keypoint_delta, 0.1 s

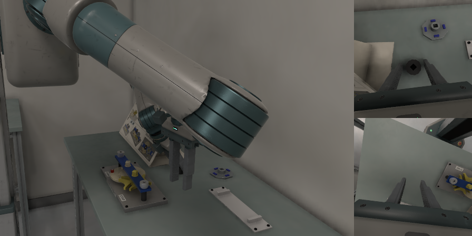R 27 431 829, 0 100 0, -60 0 80, 46. L 37 573 1214, 45 84 30, 55 0 -83, 67. Base. Camera 592, 1 30 96, 100 -4 0

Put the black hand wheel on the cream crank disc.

R500500500 L501500500477500534521500467 B500500500
